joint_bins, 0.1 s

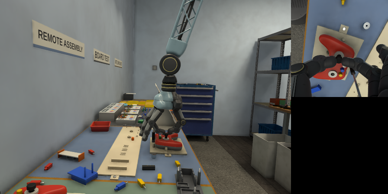R joints 47 46 8 118 -20 17 -20, 491 -365 868, 2 0 -100, 100 -5 2, 9, tips 0 -18 158, 30 96 176, 0 14 160, -30 95 176. Torso joints 615. Camera 775 347 1103, -26 -96 -11, -97 26 3

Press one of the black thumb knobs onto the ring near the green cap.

128 129 128 128 128 127 128 0 128 130 127 128 128 128 128 126 126 128 128 128 128
